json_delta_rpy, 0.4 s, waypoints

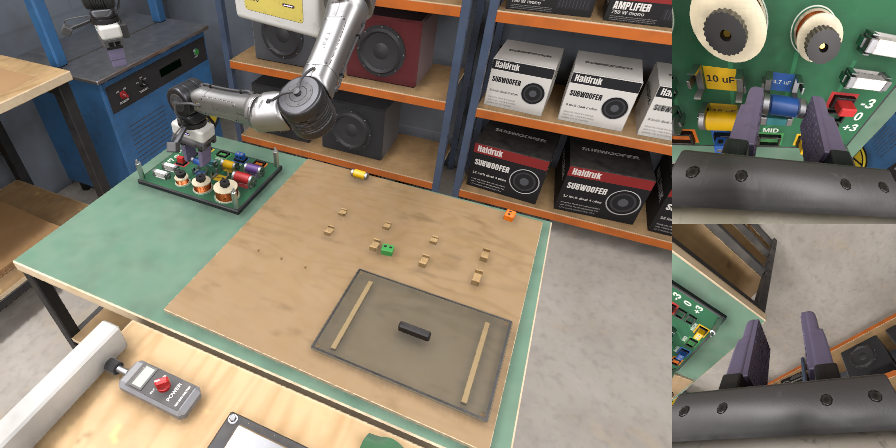R 360 -360 228, 0 1 -100, -38 -93 -1, 32. L 416 -2 70, 2 -9 -100, 21 -97 9, 37. Base. Camera 1029 918 744, -60 -46 -66, -60 80 0

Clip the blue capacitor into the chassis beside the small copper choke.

{"right": {"position": {"x": 0.1, "y": -0.4, "z": 0.3}}, "left": {"position": {"x": 0.3, "y": -1.1, "z": -14.5}, "rotation": {"roll": -1.3, "pitch": -0.6, "yaw": 0.0}, "grip": 0.01}}
